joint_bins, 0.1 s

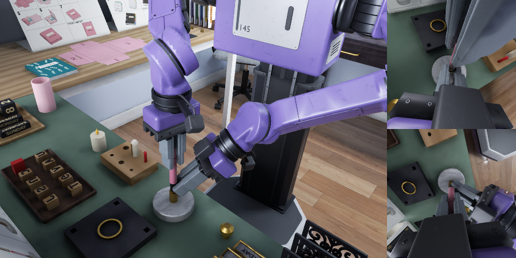R joints 119 -13 36 62 -8 -73 169, 556 44 132, 0 1 -100, -97 25 0, 14. L joints 95 41 57 111 -144 -33 81, 545 54 59, 57 -48 -67, -64 -77 0, 12. Torso joints 695. Base. Camera 925 370 528, -67 -50 -55, -61 79 3

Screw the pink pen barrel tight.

128 128 128 129 128 129 127 68 128 128 128 128 128 128 128 0 128 128 128 128
